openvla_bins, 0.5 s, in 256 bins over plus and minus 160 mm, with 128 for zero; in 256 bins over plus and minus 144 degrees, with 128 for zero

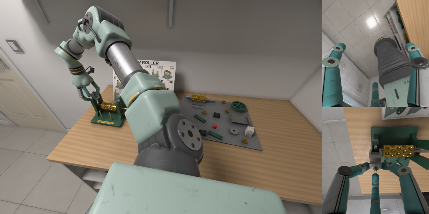R -390 -58 694, 0 71 70, 75 46 -47, 26, tips 0 -22 146, 20 11 147, -16 9 145. L -423 124 82, 0 74 67, 18 -66 73, 142, tips 0 82 147, 71 -41 147, -71 -41 147. Base. Head -80 42. Camera 582, 0 -74 -67

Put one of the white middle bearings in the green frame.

127 146 145 128 128 128 40 128 128 128 128 128 128 127 128 129 128 128 128 128 128 128 255 128 128 128 128 128 128 128 128 128 128 128 128 128 128
